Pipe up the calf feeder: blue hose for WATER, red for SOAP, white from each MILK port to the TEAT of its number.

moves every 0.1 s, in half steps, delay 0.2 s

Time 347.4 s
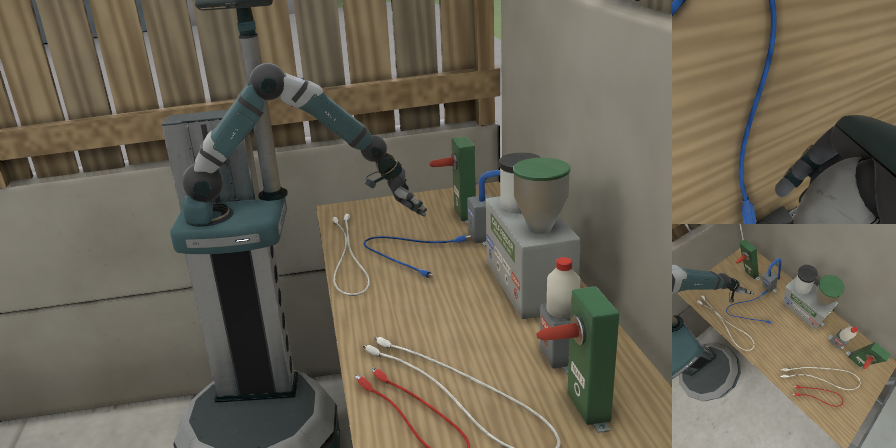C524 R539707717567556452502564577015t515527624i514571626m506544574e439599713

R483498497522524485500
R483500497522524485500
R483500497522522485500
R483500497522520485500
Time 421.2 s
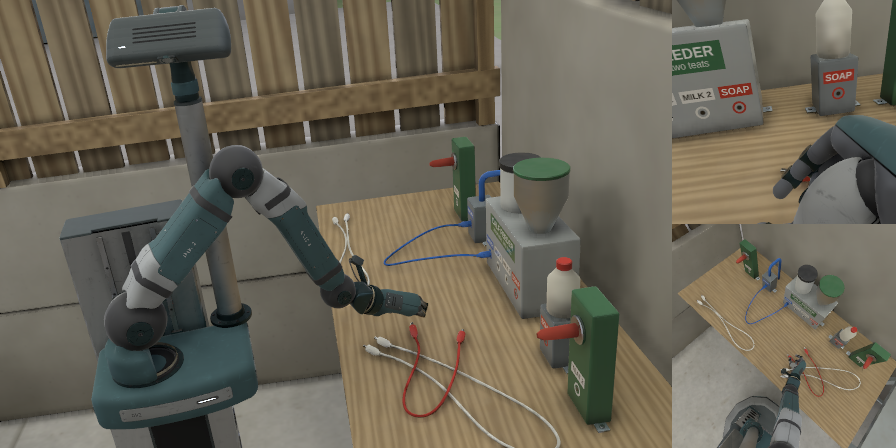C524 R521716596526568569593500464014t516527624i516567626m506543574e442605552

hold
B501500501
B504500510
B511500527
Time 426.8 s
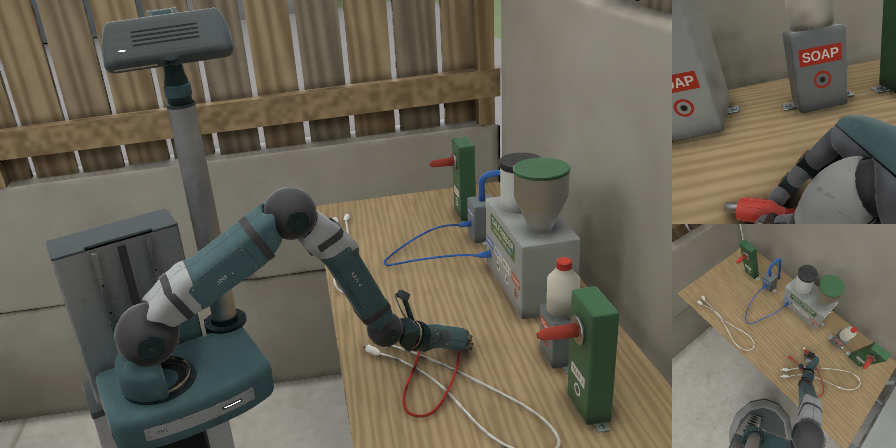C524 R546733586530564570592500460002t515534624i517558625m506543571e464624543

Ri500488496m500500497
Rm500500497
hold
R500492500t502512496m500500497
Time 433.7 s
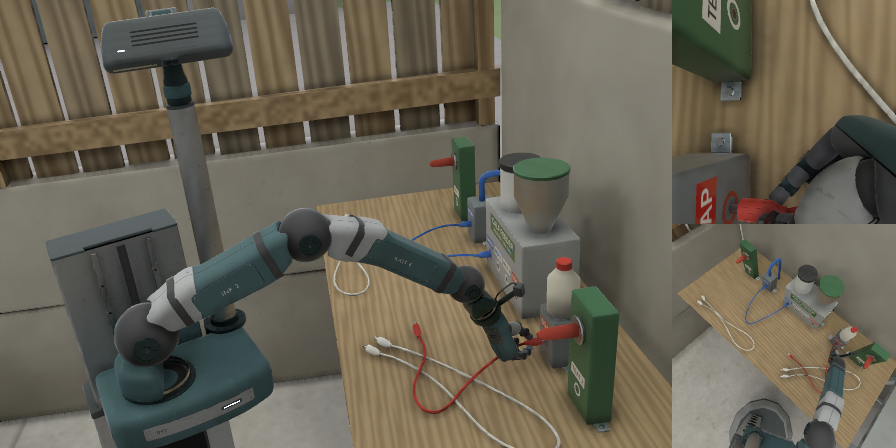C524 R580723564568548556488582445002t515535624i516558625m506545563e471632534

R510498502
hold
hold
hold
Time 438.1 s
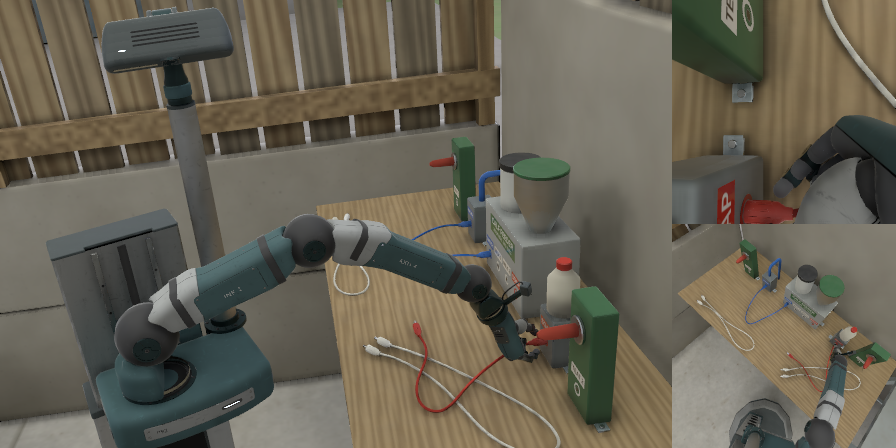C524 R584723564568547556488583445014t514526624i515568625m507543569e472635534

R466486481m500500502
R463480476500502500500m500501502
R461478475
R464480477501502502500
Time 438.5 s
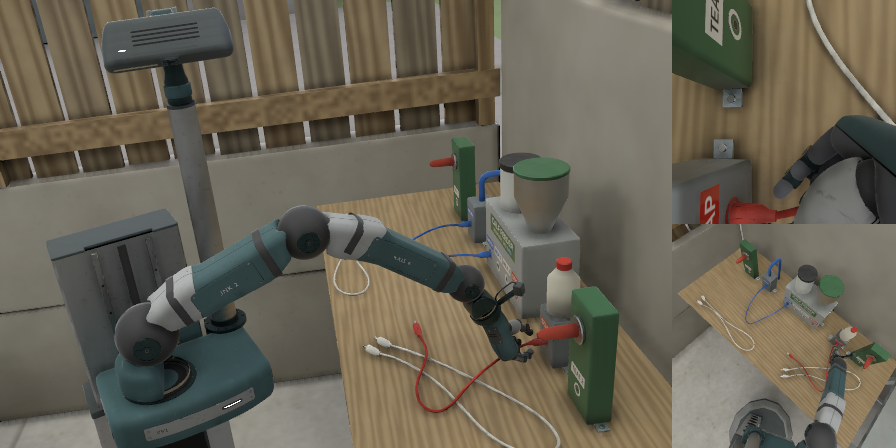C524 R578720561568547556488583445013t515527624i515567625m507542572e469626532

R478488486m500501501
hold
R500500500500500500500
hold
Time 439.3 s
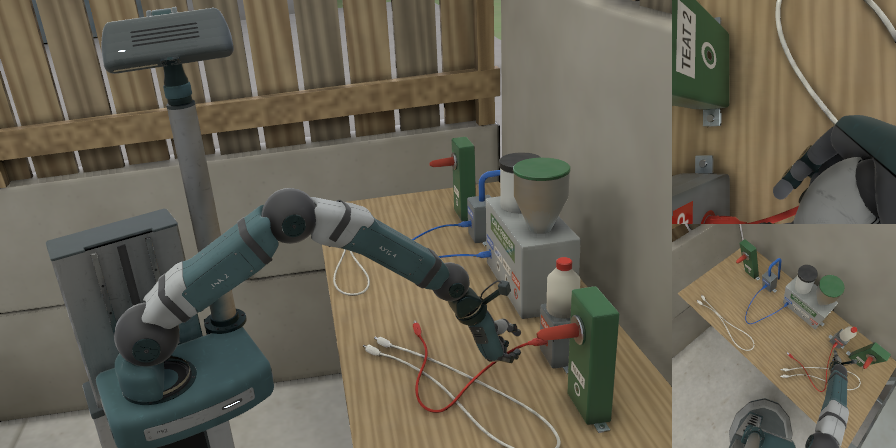C524 R571715557569547555487583445013t515527624i515567625m507543574e464618530

R456466524490474489500
R459486529487468487500
R461498530486468485500
R464502531488470484500
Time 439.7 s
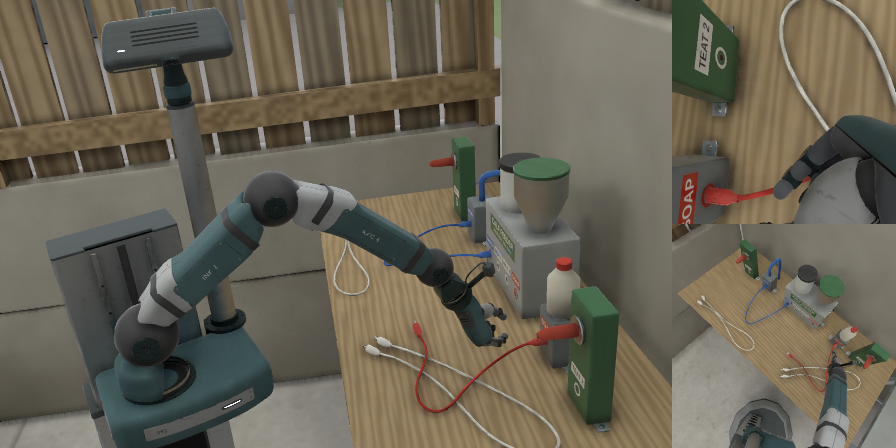C524 R563707561564546561500580440013t515527624i515567625m507543574e457608530

R465502533486470485500
R464504531486470485500
R463504529486470485500
R463504529485470483500
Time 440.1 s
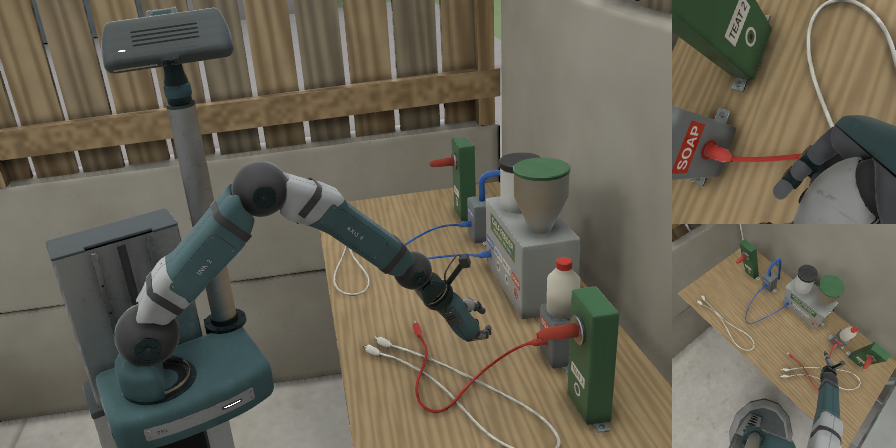C524 R554707568553547571527571434013t515527624i515567625m507543574e453605532

R463504529485470483500
R463504529485472483500
R462504528485472483500
R461504526483472484500
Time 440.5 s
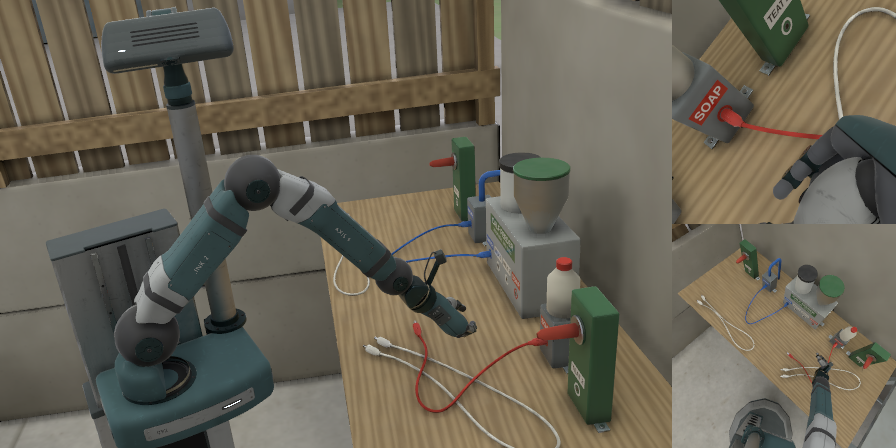C524 R546708574542549576550558435013t515527624i515567625m507543574e450603534

R461504526483472484500
R462502528484472481500
R461502526484474481500
R461504526484474481500
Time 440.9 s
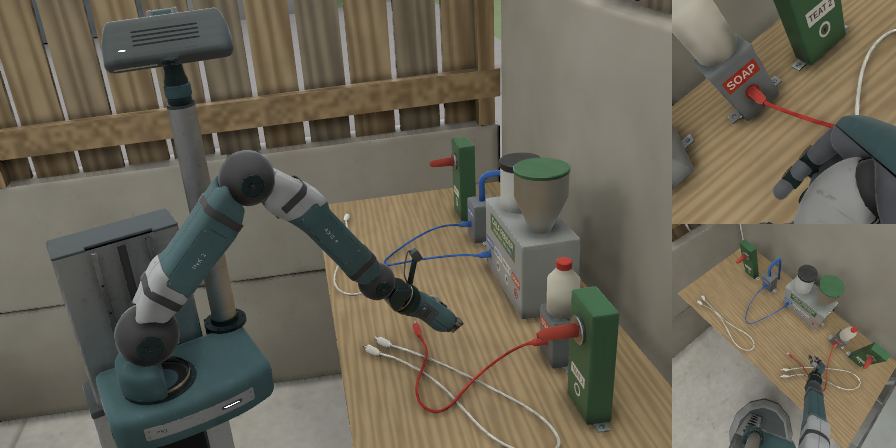C524 R537709580533554578569542441013t515527624i515567625m507543574e448601536

R461504524484474481500
R461504524483474479500
R460504522483474479500
R460504522483476479500
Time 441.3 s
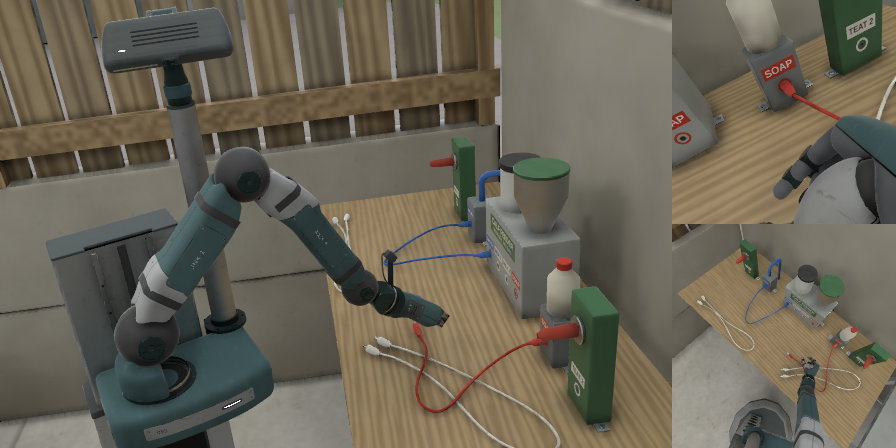C524 R529710584526559576585523452013t515527624i515567625m507543574e446600538

R461508521484476481500
R465518519485478483500
R470532515488482484500
R482544509493490490500
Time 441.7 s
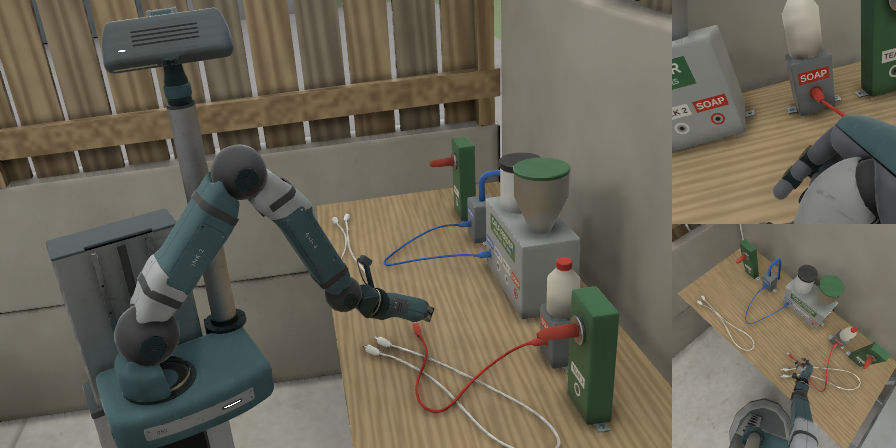C524 R521713588522565572594505466013t515527624i515567625m507543574e445601540

R493548504
R497530504
R498510501
R499500498500500500500
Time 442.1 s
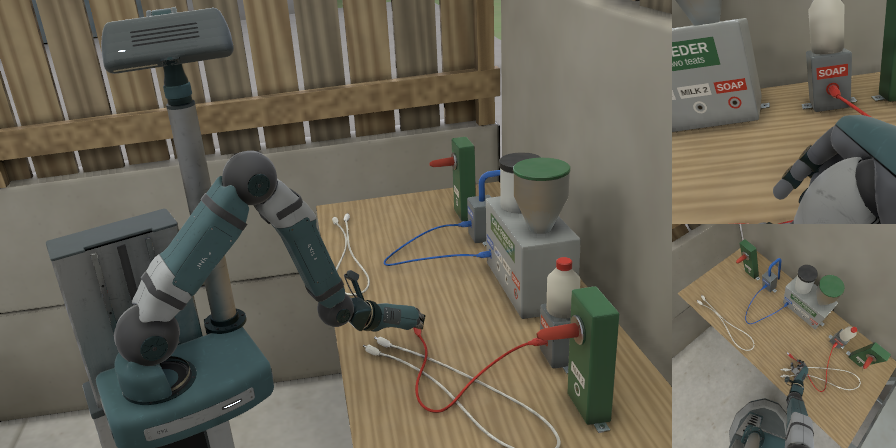C524 R518721589522567571596500470013t515527624i515567625m507543574e450607544

hold
R502502504498498501500
R507506514492494502500
R515512522484490503500
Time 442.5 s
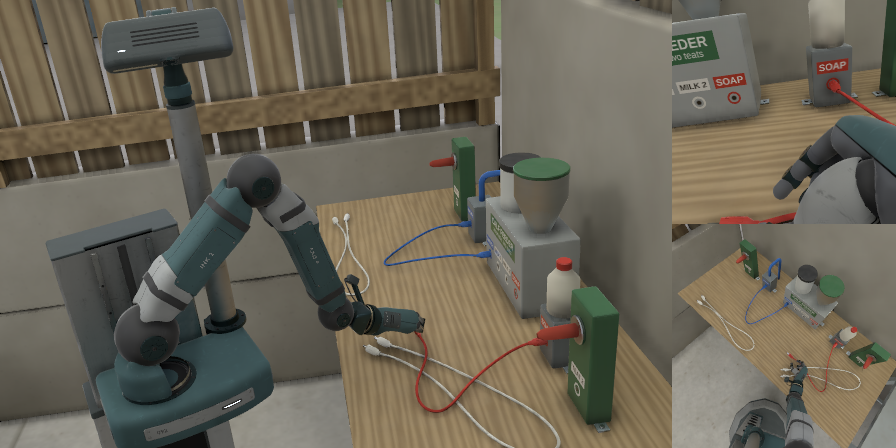C524 R518721589522567571596500471013t515527624i515567625m507543574e450607544

R520516528480486505500
R520520532478484506500
R516526528482486504500
R512530521486488503500
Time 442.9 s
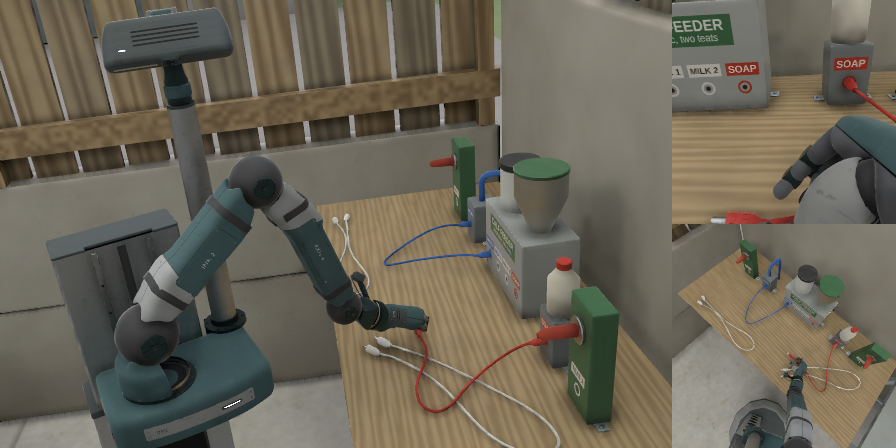C524 R521725594514575564598500479013t515527624i515567625m507543574e451609546

R508532512492494502500
R504528503
R499518498
hold
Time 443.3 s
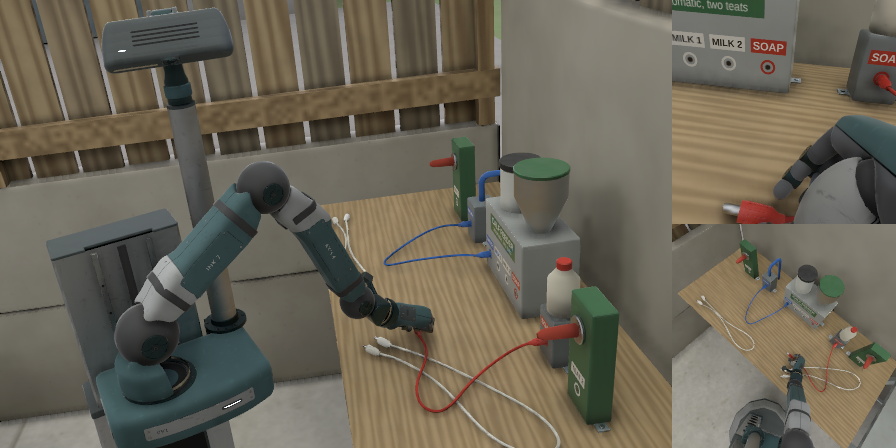C524 R523732598508581558599500486013t515527624i515567625m507543574e454614548

Rt500499500
Rt500504500i500495500
hold
Ri500494500
Rt499503501i500494500
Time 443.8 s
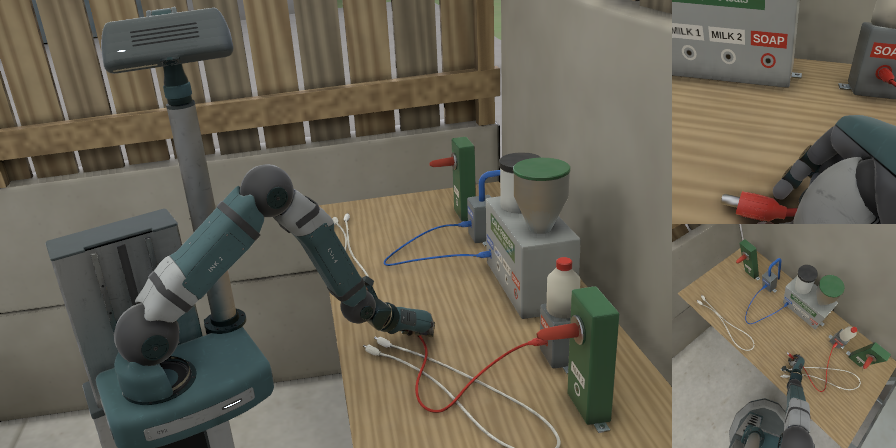C524 R523733598509581558599500485011t516528624i515566626m507543574e455614549

Rt499503501i500494500
Rt500504500i501493499
Rt500502499i501497499
Rt500512496i502487495m500500499
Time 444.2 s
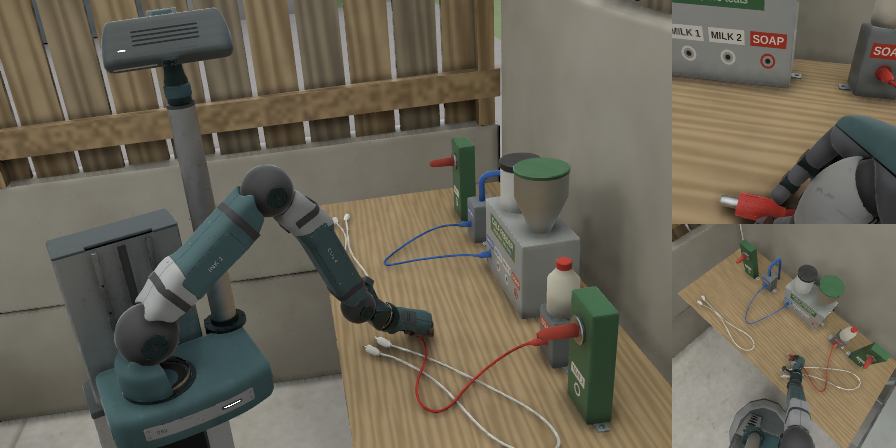C524 R523733598509581558599500485005t516532625i515560626m507543574e455614549

Rt502522491i504477490m500500497
Rt502529488i505472487
Rm500500497
Rm500500497
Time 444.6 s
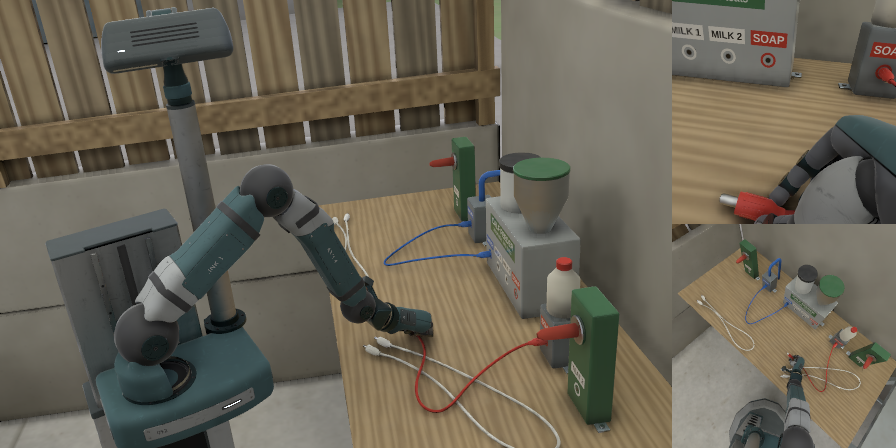C524 R523733598508581558599500485002t516533624i516558625m507544572e455614549

Rm500500497
Rm500500497
hold
R500496500m500500497
R500482500
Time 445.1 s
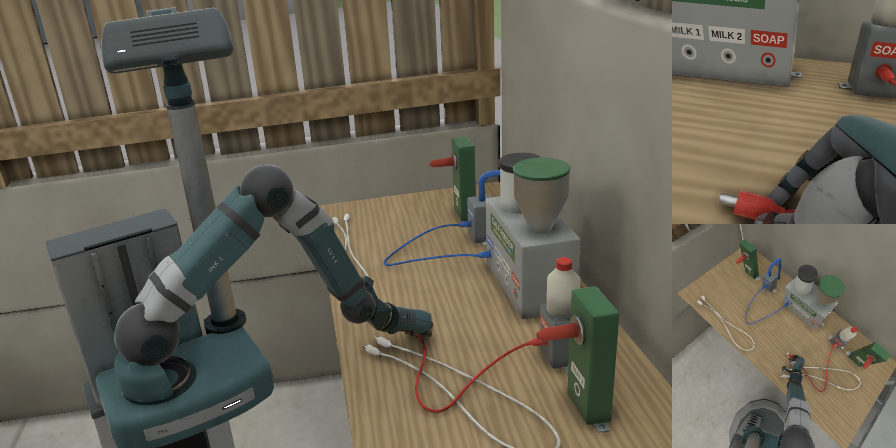C524 R523733598508581558599500485002t516534624i516558625m507544568e455614549

R500466500t502523491i504477490m500500497
R500450500t502516495i503484494m500500497
R500444500t501512496i502488495
R500444500m500501498
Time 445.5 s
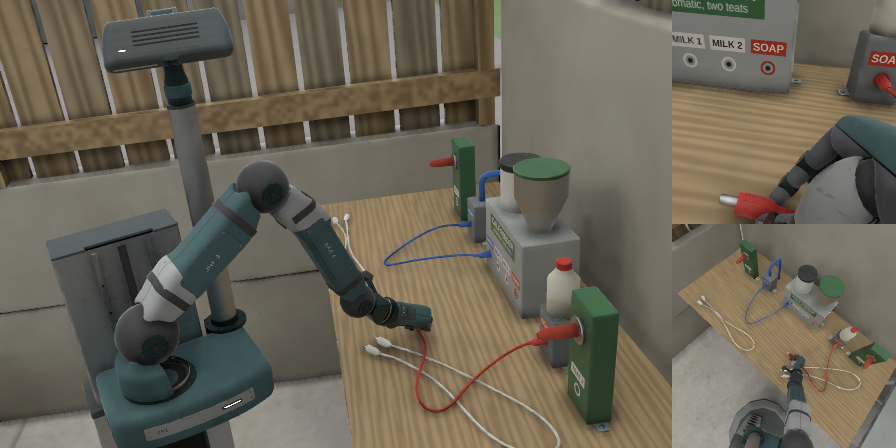C524 R523726598508581558599500485002t516534624i516558625m507544564e451610547

R500452500
R500472500i502487496
hold
hold
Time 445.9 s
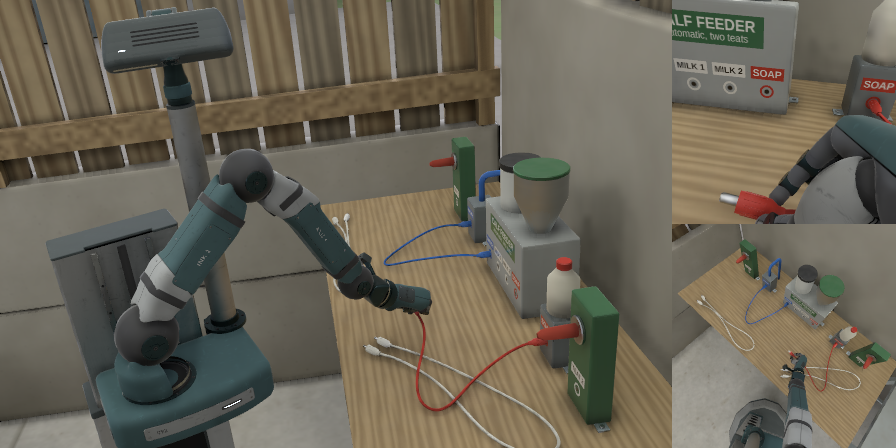C524 R523717598508581558599500485003t516534624i516559625m507545562e447604544

hold
hold
R501500497
R507502483499506507500
R517504467496510515500
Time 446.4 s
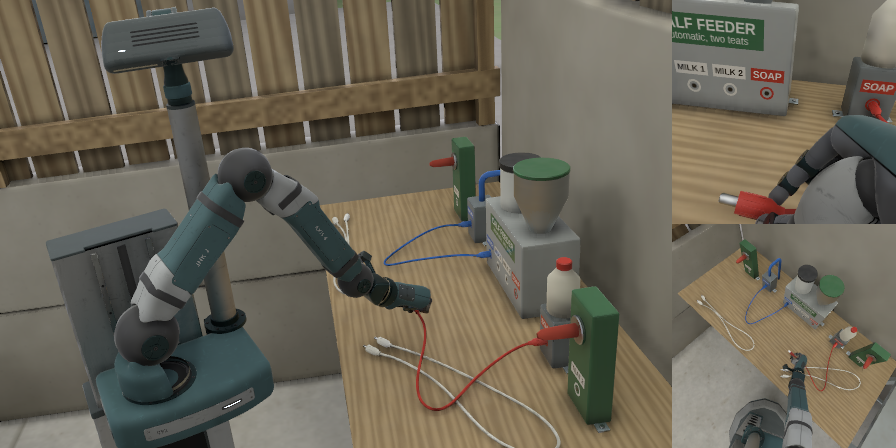C524 R523717598508581558599500485003t516534624i516559626m507545562e447604544

R525506452495516521500
R529508441494520525500
R528508435494522528500
R528508430494522528500
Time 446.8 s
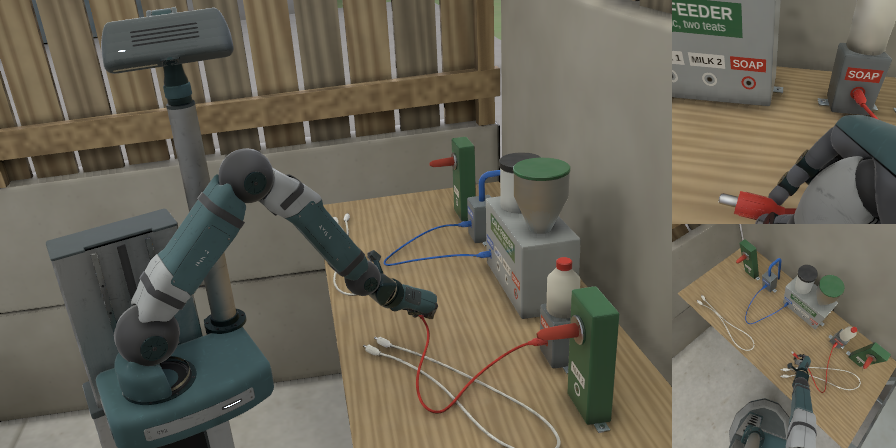C524 R527718590504583555596512476003t516534624i516559626m507545562e448604540

R527508429495522527500t502513496i502485495
R526510431495522527500t502512496i502486495
R524510430495522527500
R521510429495524527500
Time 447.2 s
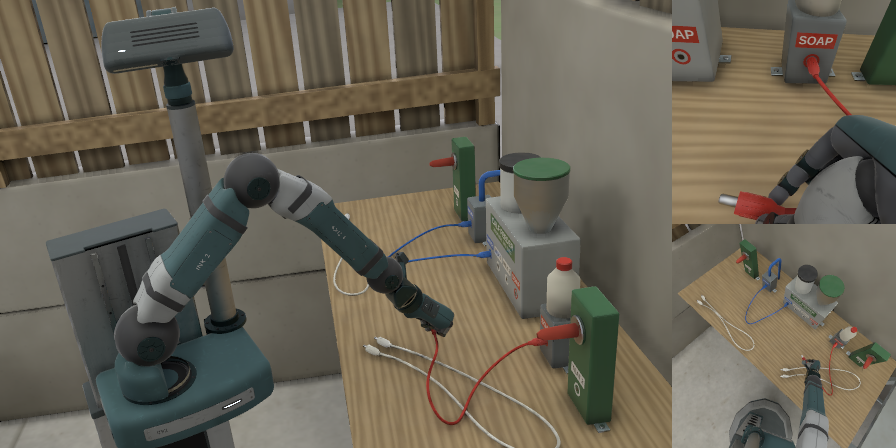C524 R533720576495585553587530460003t516534624i516559626m507545562e452605535

R523512433496522529500
R524516448495520527500
R529526490498510519500
R532534533498498510500
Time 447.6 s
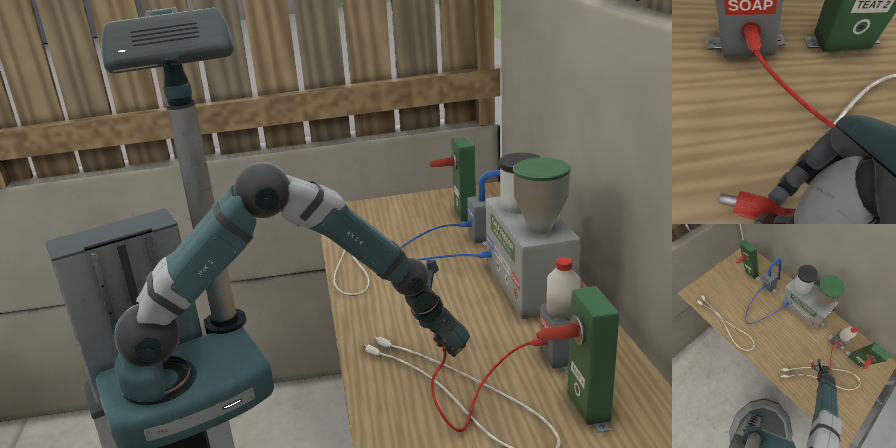C524 R537723562486585551571545446004t516533624i516558626m507545562e458610531

R528530553499492503500t501514496
R521522552500492500500t501517494i502483493
R516514541500494500500t502520493i503481492
R512508534500496500500t502516495i503484494
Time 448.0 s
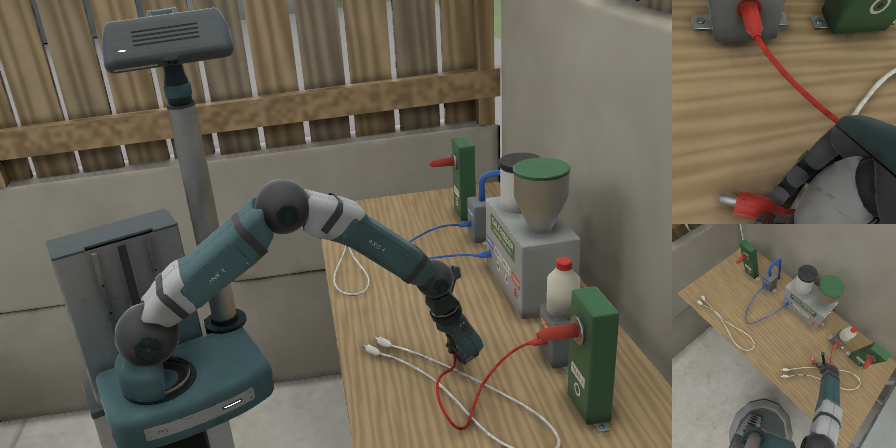C524 R544729570479584550568549446003t516533624i516558625m507545562e464619536

R507502519t500505499i501495499
R501500506t500499500i499501500
Rt500497500i499503500
Rt500495500i499505500
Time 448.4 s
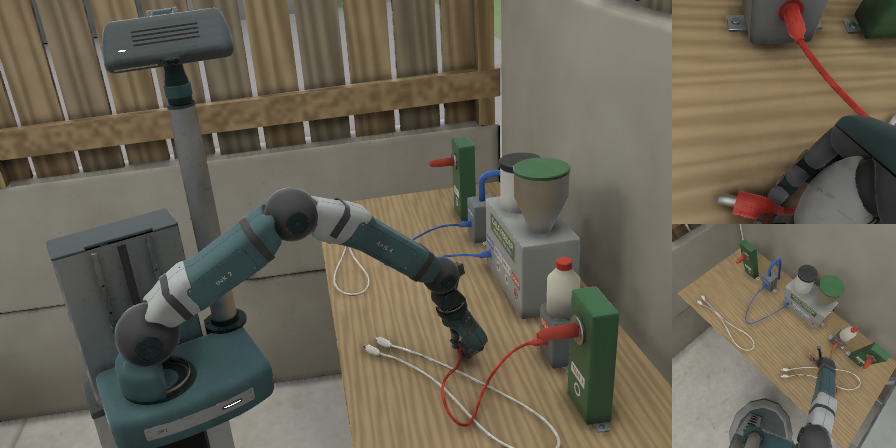C524 R545731574478584550569549447004t516533624i517559626m507545562e465623538

Rt499493500i499508500m500499505
Rt499496500i499506500m500499504
Rt499499500m499499508
Rm499500504
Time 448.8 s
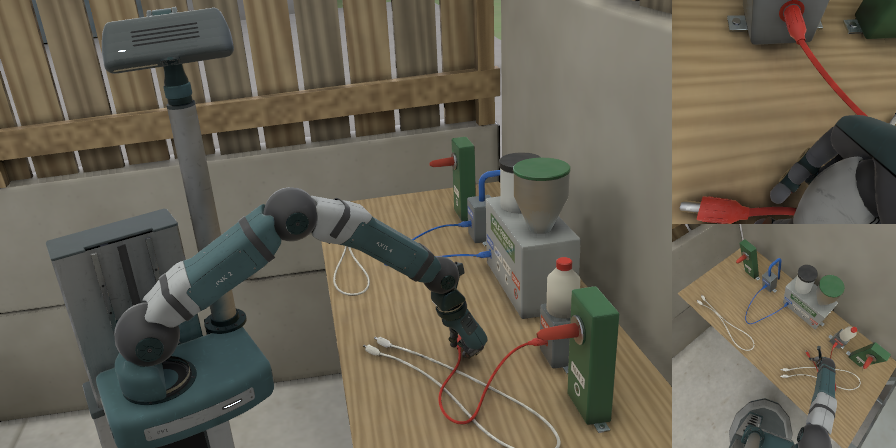C524 R545731574478584550569549447013t516527624i516565626m507544565e465623538

hold
R500494500m500500502
R500470500501498497500m500500502
R498448501501498493500m500500502
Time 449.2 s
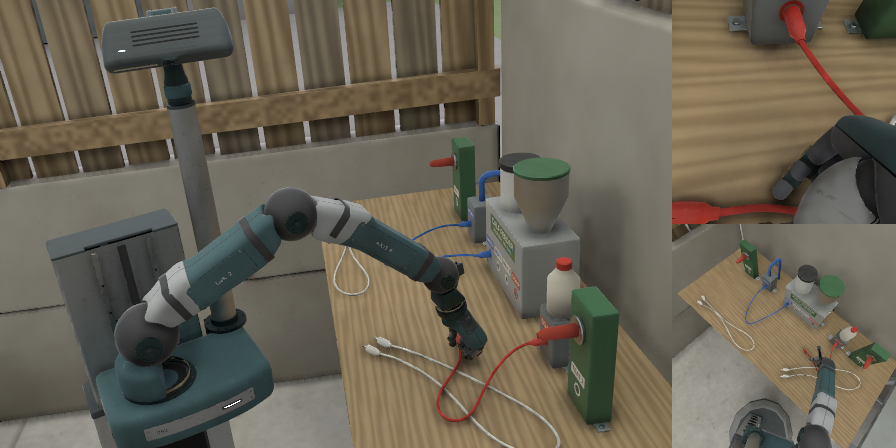C524 R545730574478584550569549447014t515527624i515567626m506543570e465622538

R496452500505498482500i500499500m500500502
R494468501510498471500m500500502
R491480500512498465500m500500502
R491486500511498463500m500500502
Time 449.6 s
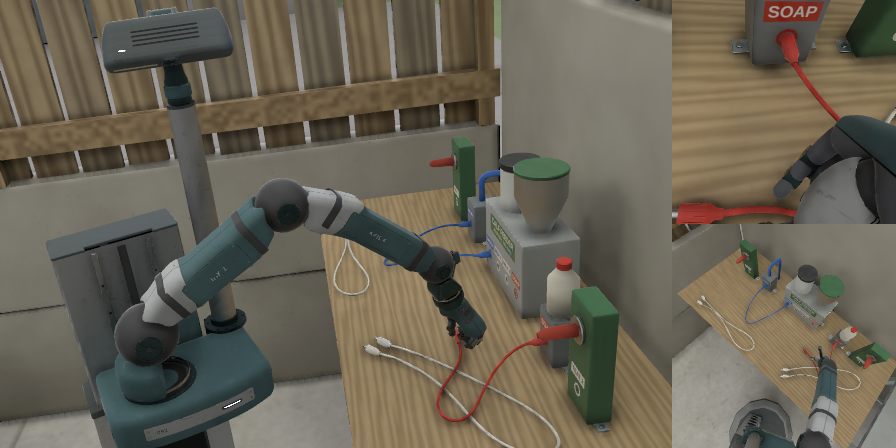C524 R545722574486584552574544450013t515527624i515567626m506543572e460614536

R492490502511498463500
R492492502511498463500
R492490502512498465500
R494490501510498466500
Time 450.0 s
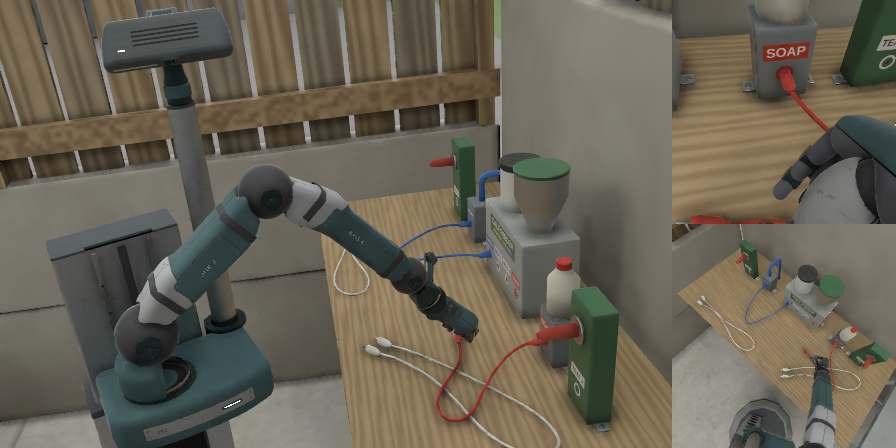C524 R544719575507581559585526454013t515527624i515567626m506543574e455608535

R494492501509498469500
R494494501509498473500
R496496502507500479500
R498496501505500484500
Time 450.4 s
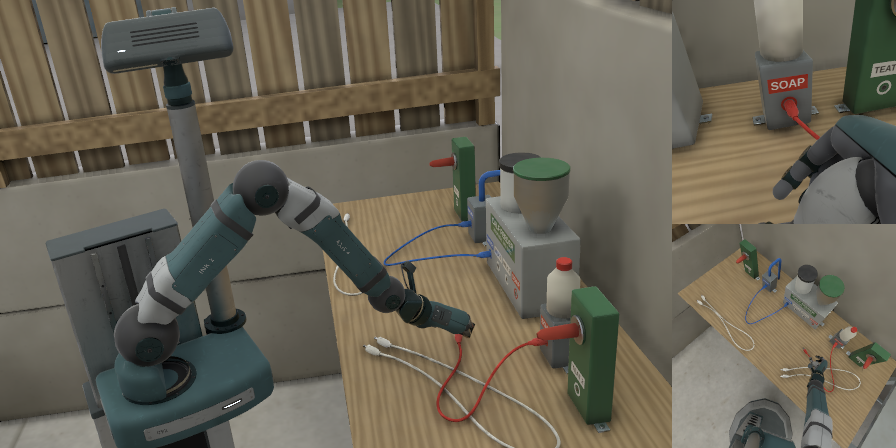C524 R543717575525572565590508456013t515527624i515567626m506543574e454607535

R498498501502500490500
hold
R500500500500500500500
R500500500
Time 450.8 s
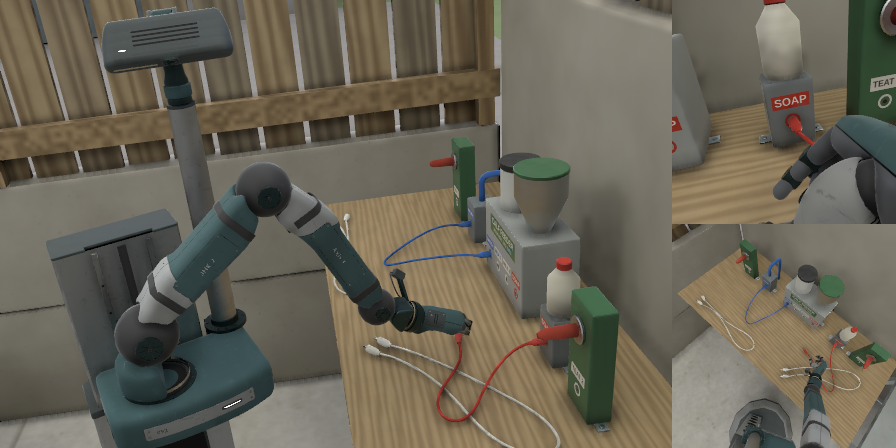C524 R543716575532567567590500457013t515527624i515567626m506543574e455608535

R498502501
R488514504504500498500
R481526507507502496500
R479530508509502496500
R481526507509502496500
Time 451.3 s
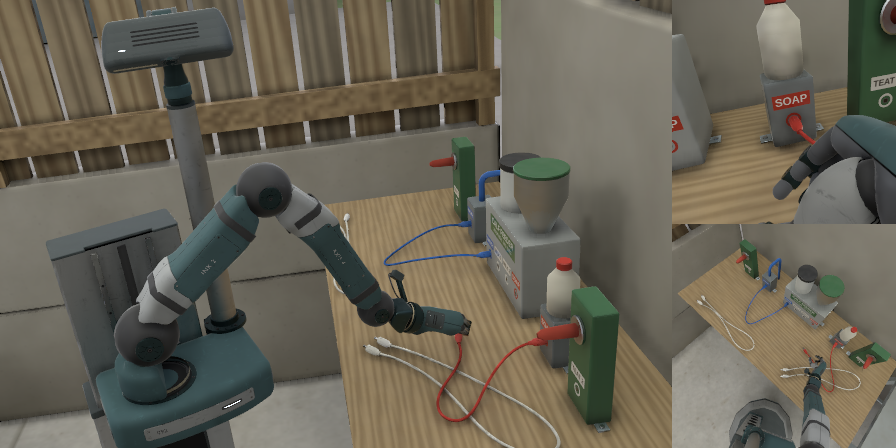C524 R541719576533565568590500457013t515527624i515567626m506543574e456610536

R487516504
hold
hold
hold
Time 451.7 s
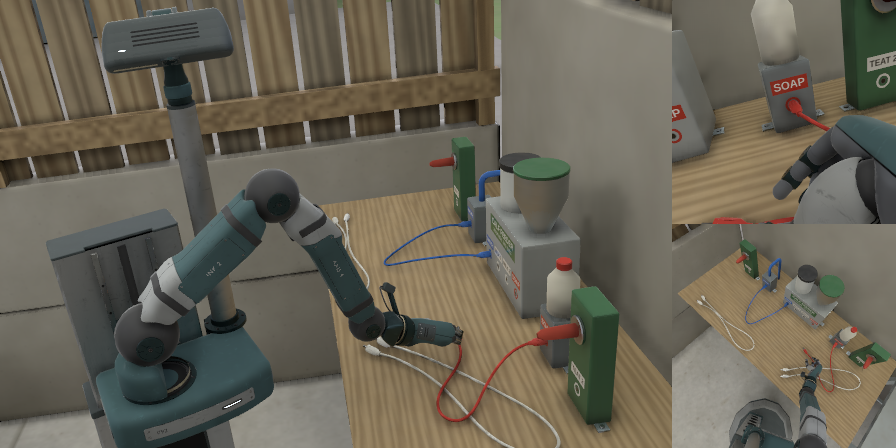C524 R539722577535562571590500456013t515527624i515567626m506543574e458613538

hold
R512510516500498500500
R524518531500496500500
R528522540500496500500
R526524539500496500500
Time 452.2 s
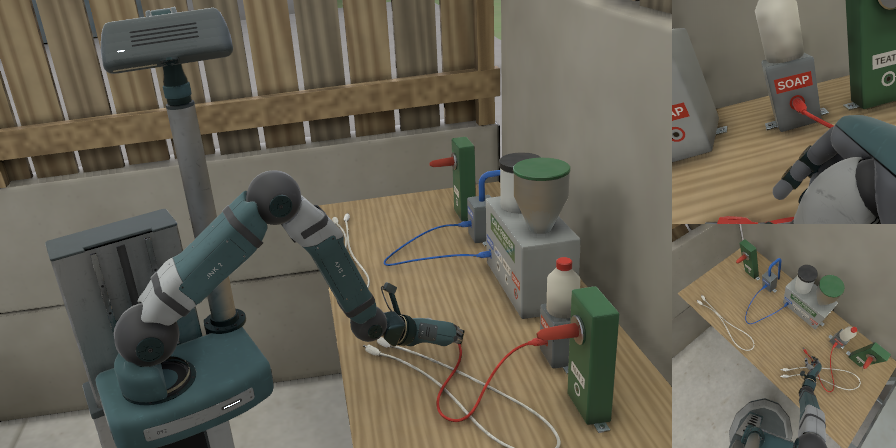C524 R542725582533562571591500458013t515527624i515567626m506543574e460615540

R519528529500496500500
R512532516
R505530506
R500524500
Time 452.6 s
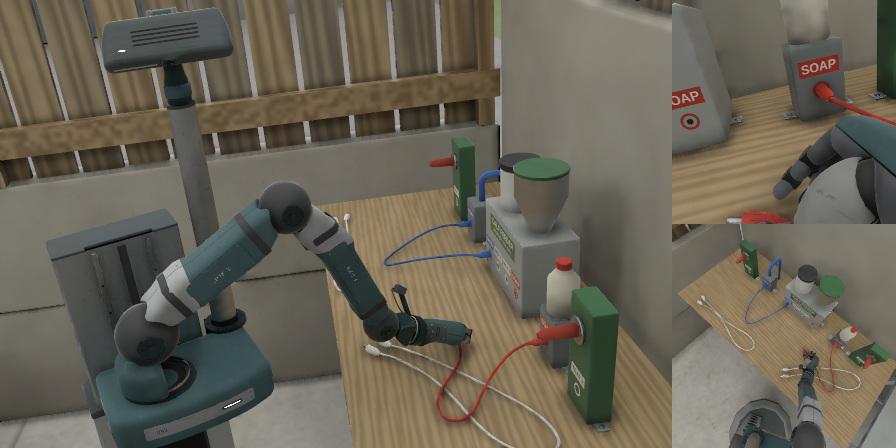C524 R546731587531562572592500460013t515527624i515567626m506543574e463623543

R499512498
hold
Rt499505500i500494500
hold
